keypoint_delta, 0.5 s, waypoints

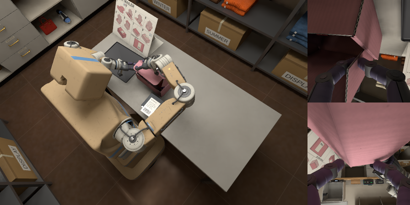R -171 939 690, -56 67 48, -69 -6 -72, 47, tips 0 -32 146, 0 31 146. L -191 1023 727, 82 52 23, -41 27 87, 0, tips 0 5 144, 0 -8 147. Base. Camera 1125, -8 91 40, 100 9 0

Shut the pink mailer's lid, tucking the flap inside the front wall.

R501502500494502495500500502t500499499i500498501 L502497504505498489498508485t500502500i500498500 B500500500
